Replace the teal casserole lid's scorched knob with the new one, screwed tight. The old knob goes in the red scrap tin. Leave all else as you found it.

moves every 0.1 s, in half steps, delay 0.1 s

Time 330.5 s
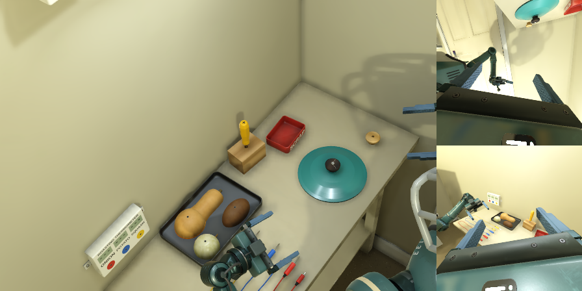C552 R585783471401510510506472596110e668844488 L508831431578521559450463578110e497863347

hold
R500494500 L500494500
R500482500e500482500 L500482500e500482500
R500464500e500464500 L500464500e500464500
R500452500e499452501 L500452500e499454501
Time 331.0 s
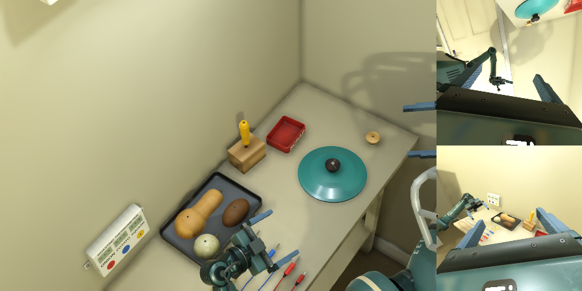C552 R585781471401510510506472596110e667842488 L508828431578521559450464579110e497862347

R500450500e498450504 L500450500e496454501
R500454500e497454503 L500454500e497456500
R500458500e500458500 L500458500e500458500
R500466500e503468494 L500466500e504462499
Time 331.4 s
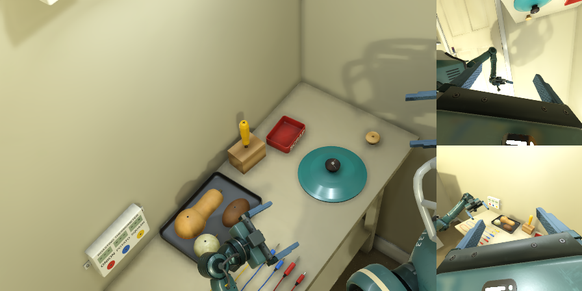C552 R585770471401510510506472596110e667832488 L508818431578521559450464579110e496852347

R500484500e504484493 L500482500e507476499
hold
hold
hold
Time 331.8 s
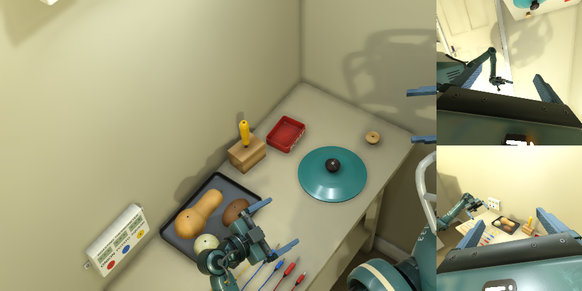C552 R585767471401510510506472596110e668828487 L508814431578521559450463578110e497847347

R500498500
hold
B502503497
B507509490
B513516481
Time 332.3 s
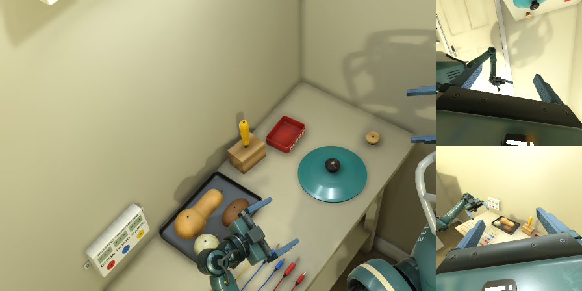C552 R586767471401510510507472596110e667828487 L508814431578521559450463579110e496847347

B518523473
B523528468
B525532464
B527533462
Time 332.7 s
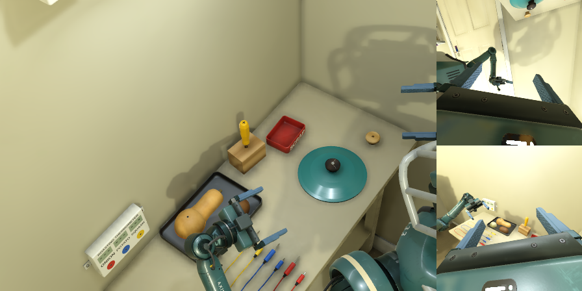C552 R581767474402510517514471595110e664828485 L500814441582521553456463582110e483847358

B526533462
B524530465
B521526470
B517520476
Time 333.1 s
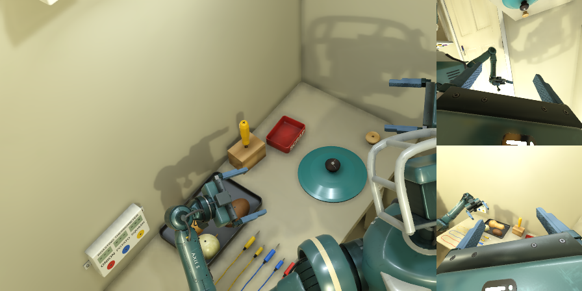C552 R574767481404510527524472593110e658828483 L490814456587521544465464586110e465847376

B511514483
B505506492
hold
hold
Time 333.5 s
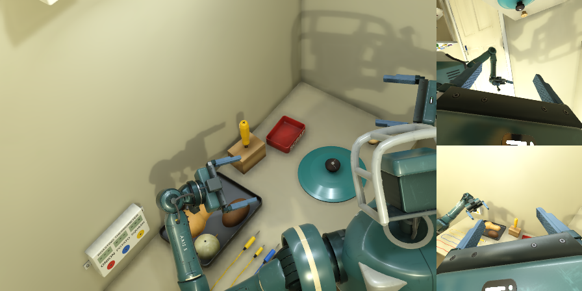C552 R571767485406510533529472591110e655828482 L486814464590521539470464588110e456847385

hold
hold
hold
hold
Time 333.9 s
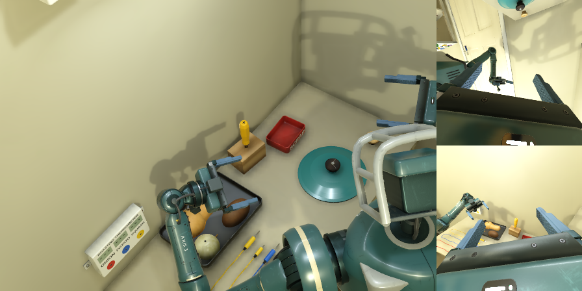C552 R572767484406510532528472592110e655828482 L487814464589521540470463588110e457847385

R496520510497502497460 L501504516498502510460
R487542521494504494460 L501510533495504518460
R479566533490504493460 L503514550492506527460
R476580539488506490465 L503518558492508532460
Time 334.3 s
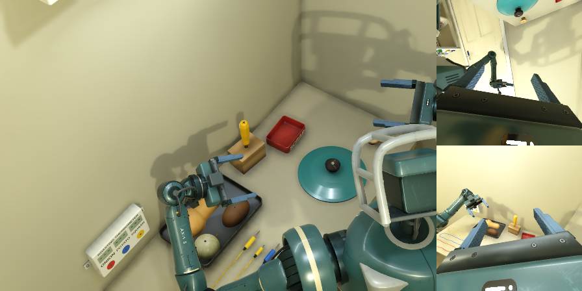C552 R570773487407513534529473592095e656830480 L487816468588529537475463589096e454844388

R476588539488508487500 L500518561493508537500
R476590539488508487500 L498518562493506537500
R478590538486506488500 L500516564492506535500
R481594535486506488500 L500518564491508537500
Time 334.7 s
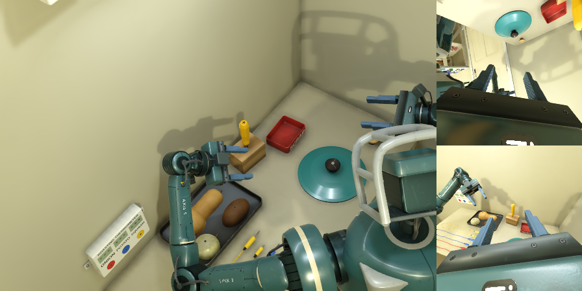C552 R565792496410525537532479592064e656839474 L487819481580553529490464593060e448833401

R481594532486508488500e498538469 L500518564491508537500
R484596529488508487500e494536470 L500516564493508537500e508454575
R487596527488508487500 L498514562493508537500e508448567
R488598525486508486500 L498514562493506537500e511442567
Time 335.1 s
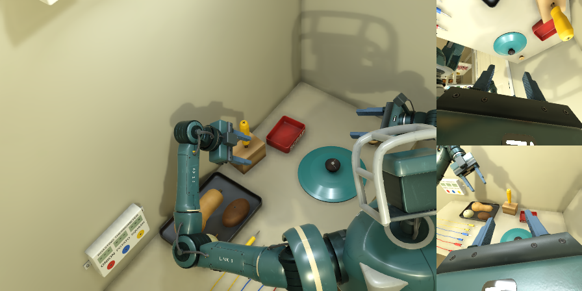C552 R561812503415536538535485592064e656847468 L488823495564574520506469595060e449825419

R490598521485508487500 L500514564492506535500e517440564
R492598518485508487500 L497516564492508535500e521434563
R495600515485508487500 L497514564492508535500e530436563
R495600513486508486500 L497514564493508537500
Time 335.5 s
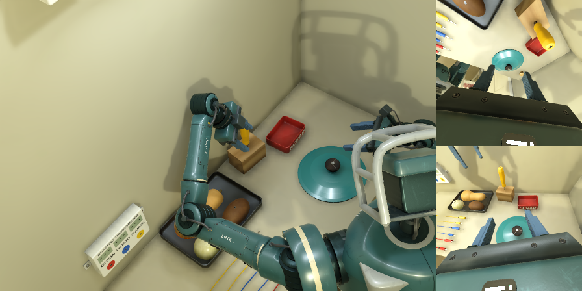C552 R559833507421548538539492592064e656852462 L487826508543589512518478596060e453812433

R497602511488510487500 L498514565493508537500e551448568
R500600508486510488500 L498514565492508535500e559450565
R503598503485508487500 L497512564492508535500e568452562
R504592502488506487500 L499512559492508535500
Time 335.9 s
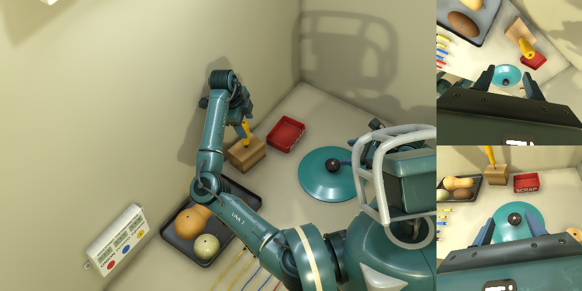C552 R559855509429559538545497589064e655857456 L486829522519598504528490595060e463800447

R504574502490506490500 L500510550494506528500
R503552500492504491500 L501508535497504520500
R500524500 L498504518500502511500
R500508500499502499500
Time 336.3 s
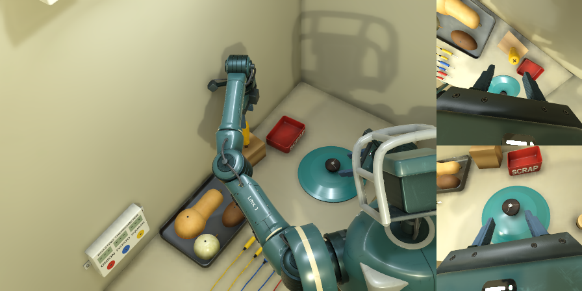C552 R559869509435567536548500588064e654859453 L486830531501600500533500594060e478793457

L501502501
hold
hold
hold
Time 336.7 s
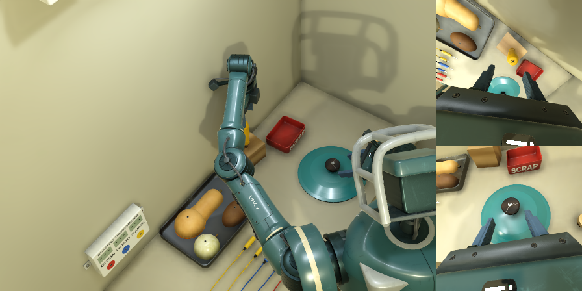C552 R560869509435567536548500588064e654860452 L486831531500600500533500594060e479793458

hold
L494522506500498500496
L488544514500494500488
L488560517499492499500
L491564514500494500500
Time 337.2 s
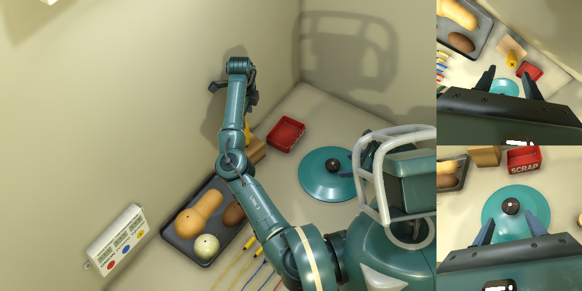C552 R559869509435567536548500588064e654860452 L485835532500600500532500595052e480794458

L496564507500496500500
L497562503500496500500
L499556501500496500500
L500546500
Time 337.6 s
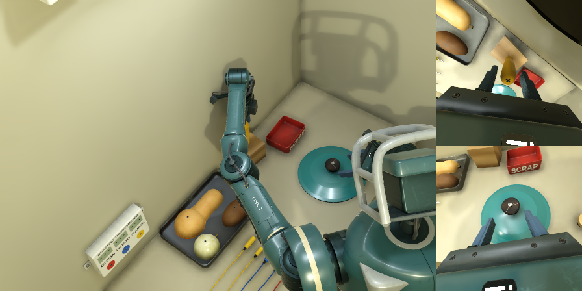C552 R559869509435567536548500588064e654860452 L484848534500600500528500596048e482800459

L501526501
hold
hold
L500498500500498500460
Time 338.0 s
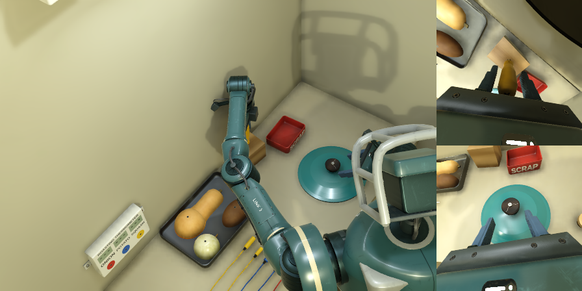C552 R559869509435567536548500588064e654860452 L484855534500600500527500596048e482803459

L500498500500498500460
L500498500500500500460
L500500500500500500463
hold
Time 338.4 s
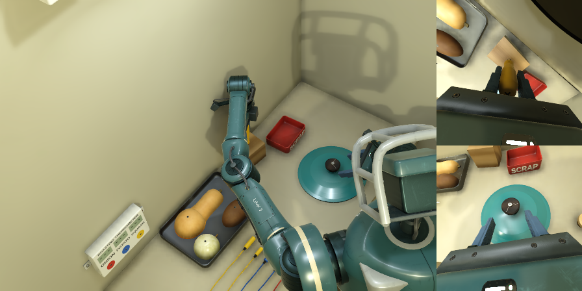C552 R559869509435567536548500588064e654860452 L484855534500600500526500596028e482803459

hold
hold
hold
L500472500
L500442500
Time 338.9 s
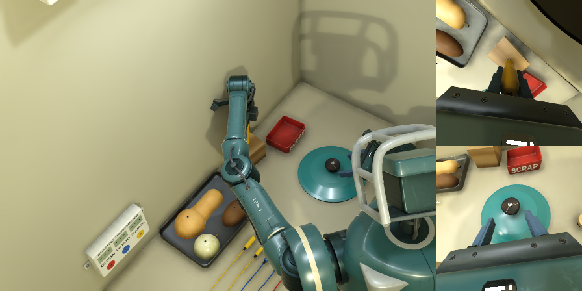C552 R559869509435567536548500588064e654860452 L484854534500600499526501597027e482803459

L501416499
L509414497
L537426490500498500500
L573446481
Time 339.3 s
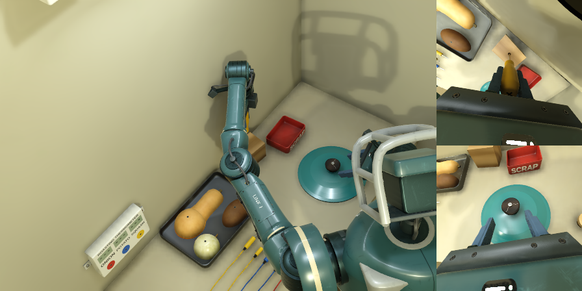C552 R559869509435567536548500588064e654860452 L485838534500600500526500597027e483795460

L595466473500496500500
L605478471500496500500
L610490470500496500500
Re499500499 L612496470e515494507
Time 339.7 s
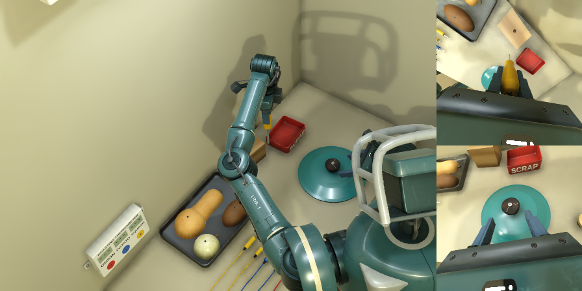C552 R559869509435567536548500588064e654860452 L505831528500600500523500597027e481794459

L611500469499496499500e521482510
Re501498501 L611500469499496499500
L611504469500496500500e539500515
L611506472500496500500e545488515
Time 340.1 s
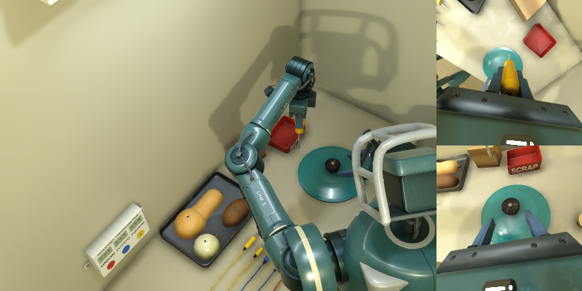C552 R559870509435567536548500588064e654859452 L529831522500600500521500598027e486793461

L604508473e544482514
L590518475499496499500e544500514
L561532483
L530540494
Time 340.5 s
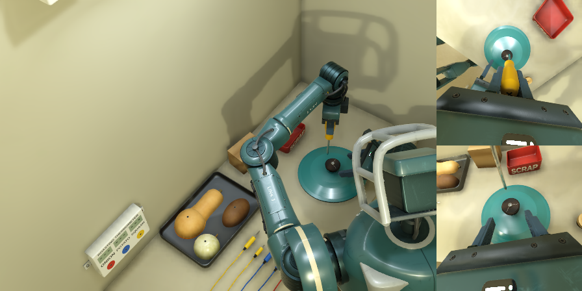C552 R559869509435567536548500588064e654859452 L550834516500600500518500598027e495791464

L509526497
hold
hold
hold
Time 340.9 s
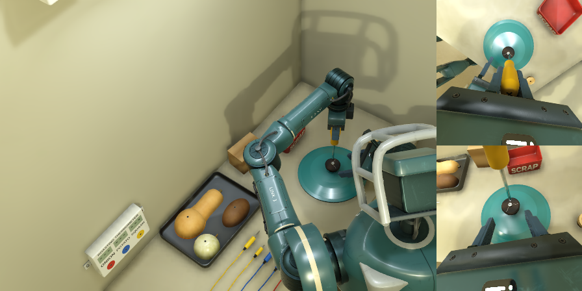C552 R559869509435567536548500588064e654859452 L552838515500600500518500598027e497794465

hold
L500500497
L502498493500508500500
L502498493500546500500
L502498496500586500500
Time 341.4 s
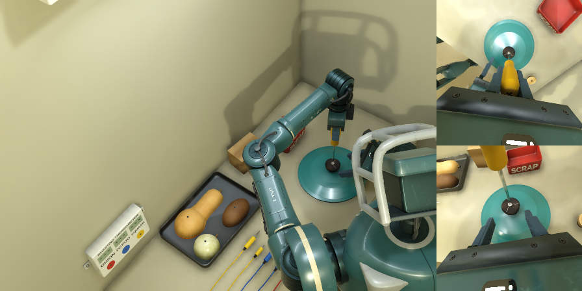C552 R559869509435567536548500588064e654859452 L552838515500600500524500597027e497794465

L500500497500608500500
L499500496500612500500
L497500497500614500500
L497500497500614500500
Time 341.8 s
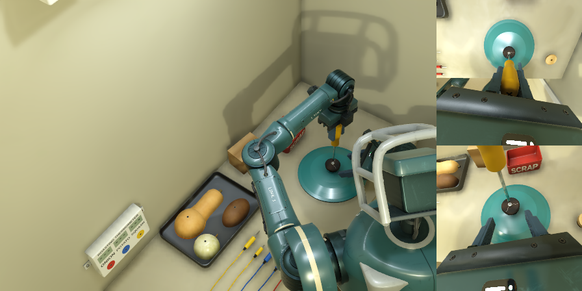C552 R559869509435567536548500588064e654859452 L552838514500600500585500553027e496794464

L497500497500614500500
L497498497500612500500
L496498498500614500500
L496500501500606500500
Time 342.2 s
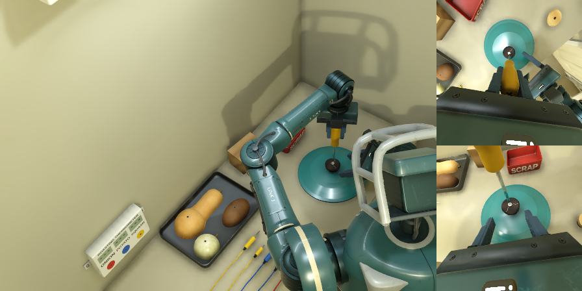C552 R559869509435567536548500588064e654859452 L551838513500600500597500474027e495794464

L499500501500568500500
hold
L500498500500504500500
hold
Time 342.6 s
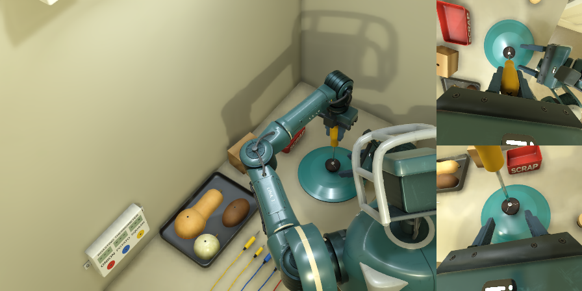C552 R559869509435567536548500588064e654859452 L551838513500600500578500438027e495793464

hold
L500500500
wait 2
R506524500 L500506500
R511546503 L501512501
R513552505 L501510501
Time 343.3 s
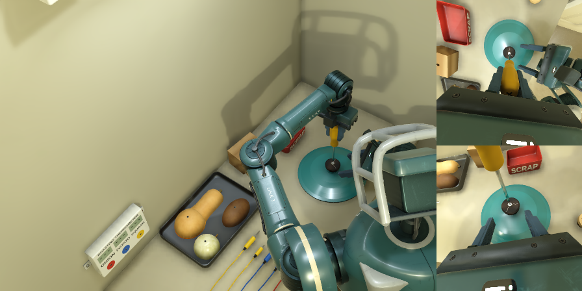C552 R560871509435567536548500588064e655859452 L551838513500600500578500438027e495793464

R508542503
R504534502
R501526499
R500516500
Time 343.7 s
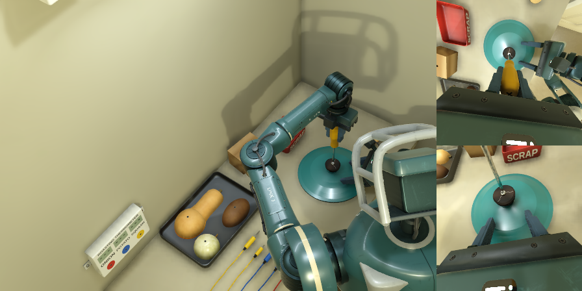C552 R562880510435567536548500588064e657860448 L551840514500600500578500438027e495794464

hold
L499502501
hold
hold
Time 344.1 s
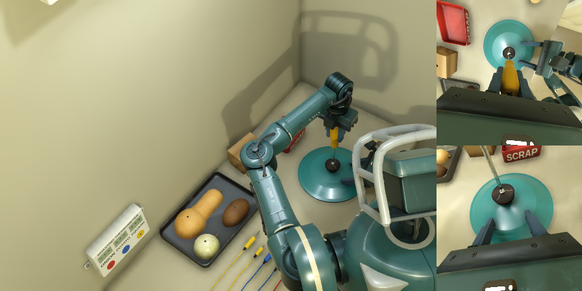C552 R562881510434566537548500588064e657861447 L551840513500600500578500438027e495794464

hold
L499502501
L497504503
L497510503
L499514501500494500500
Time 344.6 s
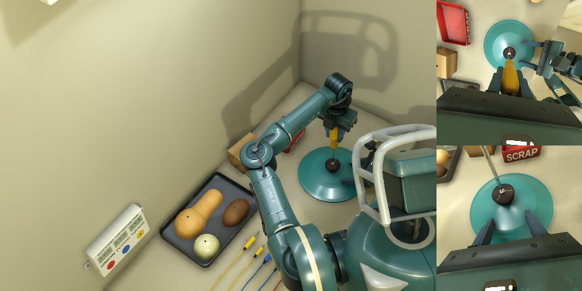C552 R562881510434566537548500588064e657861447 L551840514500600500578500438027e494794464

L500512500500454500500
L501506501500412500500
L501506501500390500500
L501506501500386500500
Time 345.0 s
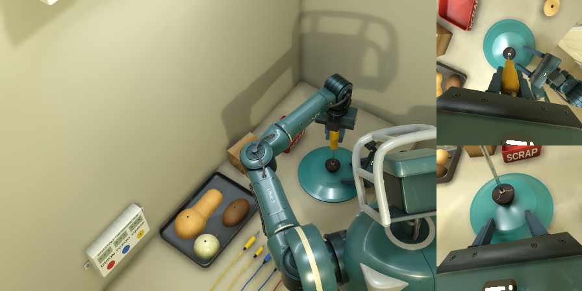C552 R562881510434566537548500588064e657861447 L551841513500600500597500475027e494795464

L501506501500384500500
L501504501500384500500
L503504506499384501500
L503504506499384501500
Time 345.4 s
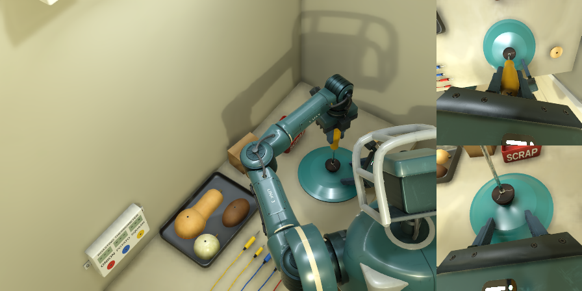C552 R562881510434566537548500588064e657861447 L551842514500600501584500555027e495796464

L500504503500384500500e501510501
L498506504500384500500
L498506504500384500500
L498506504500384500500
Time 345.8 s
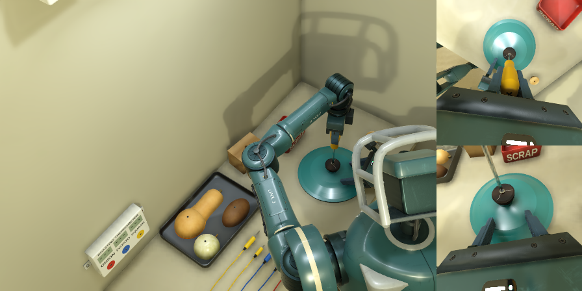C552 R562881510434566537548500588064e657861447 L552842514500600500515500599027e496797464

L497506503500384500500
L497506503500384500500
L498506504499384501500
L498506504499384501500
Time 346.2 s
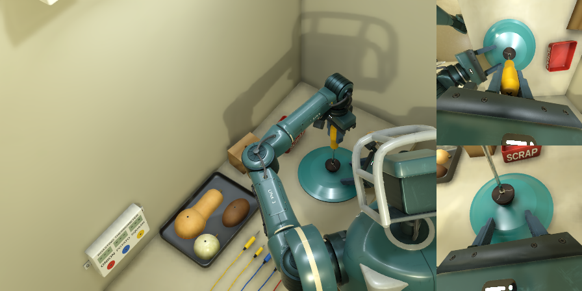C552 R562881510434566537548500588064e657861447 L551842515500600501437500578027e496797464

L496506501500384500500
L496506501500384500500e500514500
L494506503499386499500
L496506504497386500500
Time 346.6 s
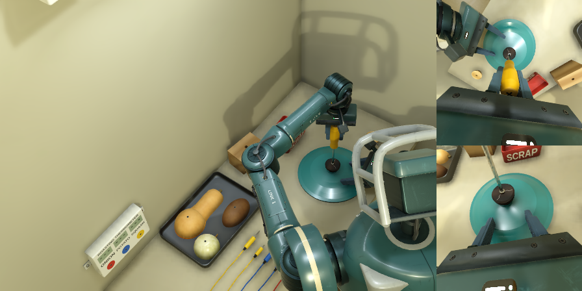C552 R562881510434566537548500588064e657861447 L551842515500600501400500505027e496798464

L499506501499384501500
L497506500499384501500
L496506498500384500500
L496506498500384500500
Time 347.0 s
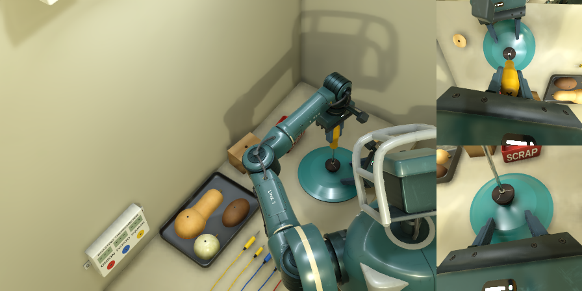C552 R562881510434566537548500588064e657860447 L550842515500600500429500430027e496799464

L497506497500384500500
L497506497500384500500
L500506500499384501500
L500506500499392501500
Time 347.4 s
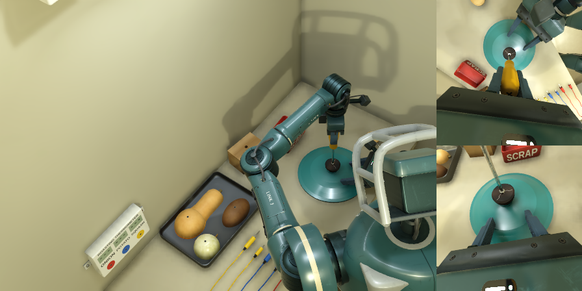C552 R562881510434566537548500588064e657860447 L550842514501600500504500400027e495800464

L501506501499432501500
L499506501500472500500
hold
hold
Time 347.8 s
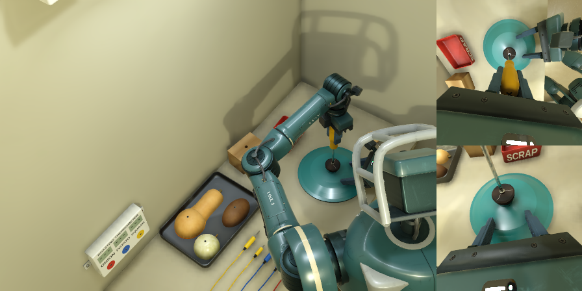C552 R562881510434566537548500588064e657860447 L550841514500600500544500410027e496801464

L499496501
L499488501500508500500
L499488501500546500500
L498494504500588500500
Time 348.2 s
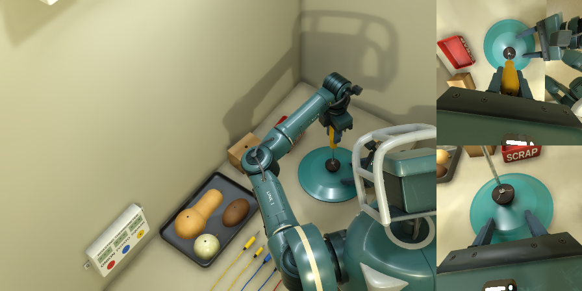C552 R562881510434566537548500588064e657860447 L550840514500600500539500408027e495801464

L500498506500610500500
L501500504500614500500
L501502504500616500500
L501500504500616500500
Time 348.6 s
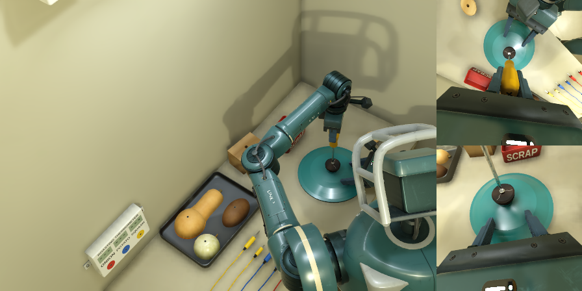C552 R562881510434566537548500588064e657860447 L550840514500600500463500407027e496799464

L503500503500616500500
L501500501501614499500
L503500503500616500500
L503500503500616500500
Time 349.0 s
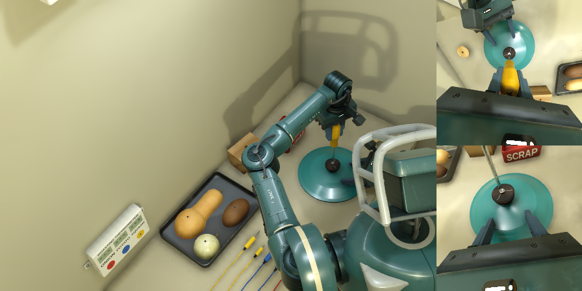C552 R562881510434566537548500588064e657860447 L550840515500600500406500466027e496797464

L504502502500616500500e504502502
L501502501499614499500
L501502501499616499500
L503500500500616500500
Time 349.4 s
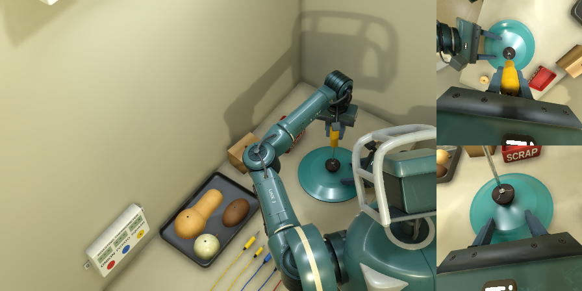C552 R562881510434566537548500588064e657861447 L551840515500600500412500547027e496797464

L503500500500614500500
L501500499500614500500
L501500499500614500500
L500500497500616500500
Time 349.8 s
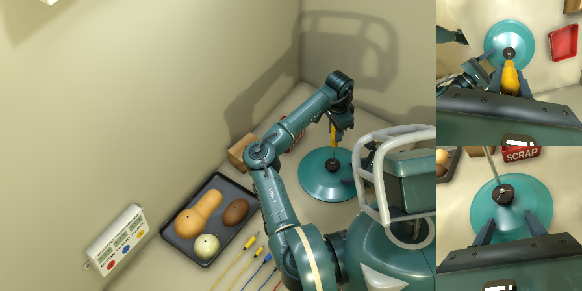C552 R562881510434566537548500588064e657861447 L552840515500600500476500597027e496796465

L499500499499616499500
L497500500499616499500
L497500497500616500500
L497502497500610500500
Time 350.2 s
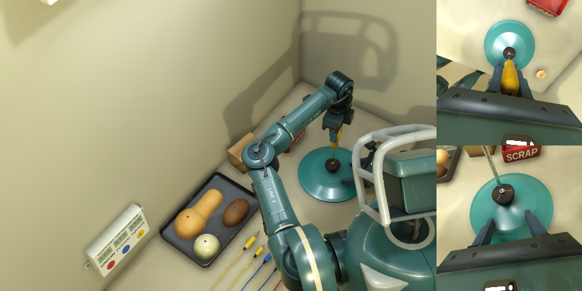C552 R562881510434566537548500588064e657861447 L551840514500600500556500583027e496795464

L499502499500586500500
L499502501500556500500
L499510501500528500500
L499518501500502500500
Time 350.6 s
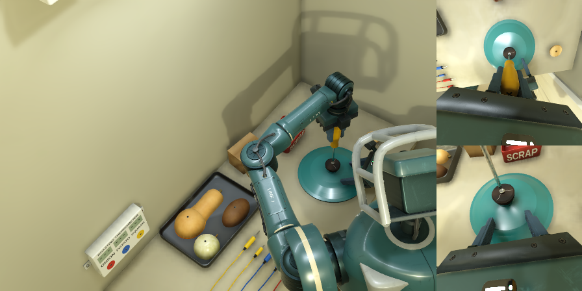C552 R562881510434566537548500588064e657861447 L551840514500600500591500541027e495795464

L501516501500458500500
L501506501500416500500
L501506504500394500500
L501506504500388500500
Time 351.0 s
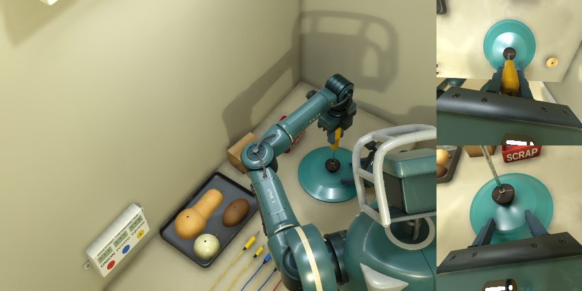C552 R562881510434566537548500588064e657861447 L551841514500600501570500572027e495796464

L501506504500388500500e507512502
L500506506500388500500
L498506504500390500500
L498506504500388500500
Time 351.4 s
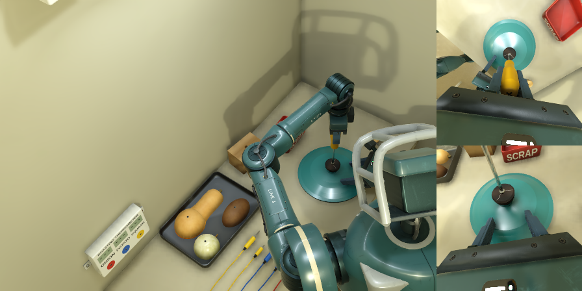C552 R562881510434566537548500588064e657860447 L552841514500600500497500600027e496797464

L497506506500388500500
L496506504500388500500
L496508504500390500500
L497508506499388501500
